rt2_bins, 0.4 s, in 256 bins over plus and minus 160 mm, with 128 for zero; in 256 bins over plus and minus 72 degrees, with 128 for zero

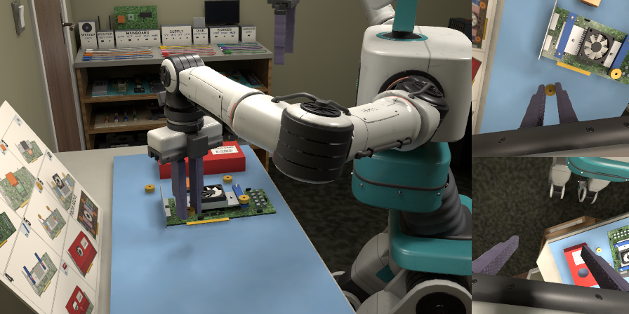R 339 -155 1126, 0 0 -100, 0 100 0, 128. L 426 331 931, 0 0 -100, -57 -82 0, 20. Base. Camera 137 1061 1393, 24 -88 -41, -97 -26 0

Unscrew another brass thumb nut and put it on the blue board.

0 128 128 128 128 128 128 0 127 130 98 128 128 120 231 128 128 128
